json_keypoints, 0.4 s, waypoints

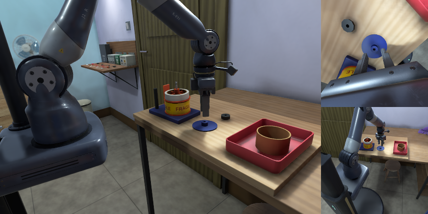R 506 -82 879, 0 1 -100, -46 -89 0, 38. Base. Camera 118 -603 1134, 37 86 -34, 90 -42 -8
{"arm": {"points": [505.8, -82.6, 998.6, 519.2, -56.2, 878.8, 492.5, -107.8, 878.5]}, "base": [0.0, 0.0, 0.000]}

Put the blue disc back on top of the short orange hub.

{"arm": {"points": [507.0, -82.8, 959.3, 520.6, -56.8, 839.5, 493.0, -107.8, 839.2]}, "base": [-0.1, 0.1, 0.000]}
